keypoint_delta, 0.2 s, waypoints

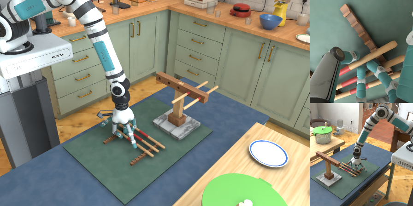R -106 821 918, 5 100 -5, 68 0 73, 21, tips 0 -19 146, 112 -37 129, 12 15 147, -11 15 146, -113 -37 129. Base. Camera 857, 3 57 82, 100 -5 0

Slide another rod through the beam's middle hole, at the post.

R500502499503500504497500497t500500500i500501500m500500500r501500500l501500500 B500500500
